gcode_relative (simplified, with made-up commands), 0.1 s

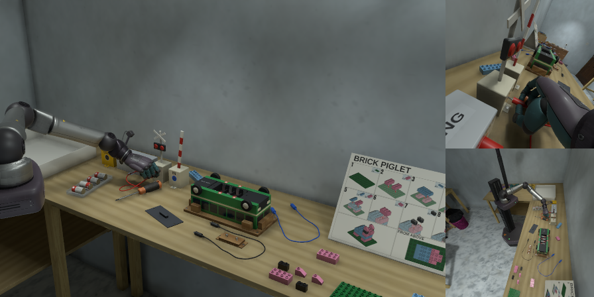R 594 297 29, 41 1 -91, 56 -79 25, 1, tips 18 35 105, 18 57 108, 7 45 62, -10 44 55, -22 42 50. Base. Camera 80 -1593 943, 37 85 -37, 92 -40 0

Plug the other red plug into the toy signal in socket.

G91 G1 X0.0 Y0.0 Z0.0 A0.0 B0.0 C0.0 S0.0
